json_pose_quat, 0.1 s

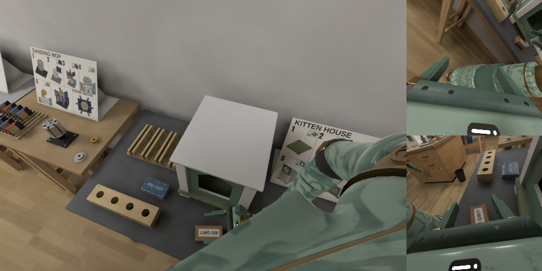R 231 -143 896, 48 80 -37, 85 -52 -1, 75. L 110 351 887, 54 -57 -62, -41 -82 40, 110. Base. Head -30 51. Camera 81 -38 1618, 55 -31 -78, -50 -87 0
{"right": {"position": [0.231, -0.143, 0.896], "rotation": [0.278, -0.722, -0.404, -0.489], "gripper": 0.075}, "left": {"position": [0.110, 0.351, 0.887], "rotation": [0.275, 0.891, -0.125, 0.340], "gripper": 0.110}, "base": [0.000, 0.000, 0.000], "head": [-0.522, 0.889]}

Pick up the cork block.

{"right": {"position": [0.232, -0.143, 0.876], "rotation": [0.275, -0.723, -0.406, -0.487]}, "left": {"rotation": [0.275, 0.890, -0.125, 0.340]}}
